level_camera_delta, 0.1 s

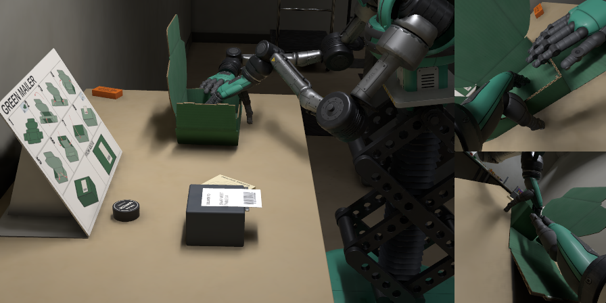R -5 670 1913, -16 82 -55, -17 -57 -81, 30, tips 55 104 74, 26 144 96, 4 153 102, -18 145 97, -40 123 85. L 19 649 1781, 0 100 0, 100 0 -10, 96, tips 15 8 123, 21 -104 125, 4 -107 125, -12 -107 121, -28 -103 103. Base. Camera 1446, 1 39 92, 100 -2 0

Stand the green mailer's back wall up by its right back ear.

R500512500504500498497t500500500i505492509m500500500r497492509 L501514498499500495500t500500499i500498499m499500501r500500500l500499499 B500500500
